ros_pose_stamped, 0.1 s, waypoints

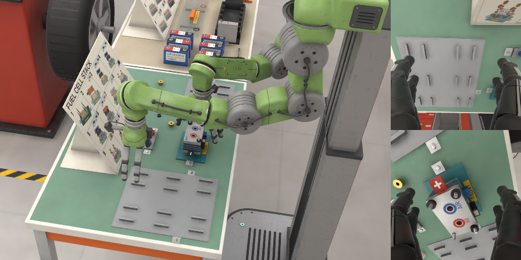R 349 34 69, 0 0 -100, -91 42 0, 126, tips 18 -73 147, 18 74 147, -18 74 147, -18 -74 147. L 509 271 120, 0 0 -100, 0 -100 0, 126, tips 18 74 147, 18 -74 147, -18 -74 147, -18 74 146. Base. Camera 213 1382 1296, 8 -73 -67, -99 -15 5
right_pose: {position: {x: 0.3495, y: 0.0341, z: 0.0693}, orientation: {x: 0.538, y: -0.843, z: 0.002, w: 0.001}}
right_gripper: {position: 0.1261}
right_thumb: {thumb_x: 0.0183, thumb_y: -0.0733, thumb_z: 0.1470}
right_index: {index_x: 0.0184, index_y: 0.0739, index_z: 0.1468}
right_middle: {middle_x: -0.0184, middle_y: 0.0743, middle_z: 0.1467}
right_ring: {ring_x: -0.0184, ring_y: -0.0745, ring_z: 0.1469}
left_pose: {position: {x: 0.5093, y: 0.2706, z: 0.1202}, orientation: {x: 1.000, y: 0.001, z: 0.001, w: 0.001}}
left_gripper: {position: 0.1261}
left_thumb: {thumb_x: 0.0184, thumb_y: 0.0744, thumb_z: 0.1468}
left_index: {index_x: 0.0184, index_y: -0.0740, index_z: 0.1467}
left_middle: {middle_x: -0.0184, middle_y: -0.0741, middle_z: 0.1469}
left_ring: {ring_x: -0.0184, ring_y: 0.0743, ring_z: 0.1464}
base: {forward: 0.0000, left: 0.0000, turn_left: 0.000}

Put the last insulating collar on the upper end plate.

right_pose: {position: {x: 0.3465, y: 0.0341, z: 0.0793}, orientation: {x: 0.539, y: -0.842, z: -0.001, w: -0.002}}
right_gripper: {position: 0.1258}
right_thumb: {thumb_x: 0.0183, thumb_y: -0.0737, thumb_z: 0.1469}
right_index: {index_x: 0.0184, index_y: 0.0743, index_z: 0.1468}
right_ring: {ring_x: -0.0184, ring_y: -0.0730, ring_z: 0.1467}
left_pose: {position: {x: 0.5069, y: 0.2706, z: 0.1214}, orientation: {x: 1.000, y: 0.001, z: 0.003, w: -0.001}}
left_thumb: {thumb_x: 0.0184, thumb_y: 0.0736, thumb_z: 0.1461}
left_index: {index_x: 0.0184, index_y: -0.0734, index_z: 0.1471}
left_middle: {middle_x: -0.0184, middle_y: -0.0734, middle_z: 0.1470}
left_ring: {ring_x: -0.0184, ring_y: 0.0733, ring_z: 0.1469}
base: {forward: 0.0002, left: -0.0001, turn_left: 0.000}
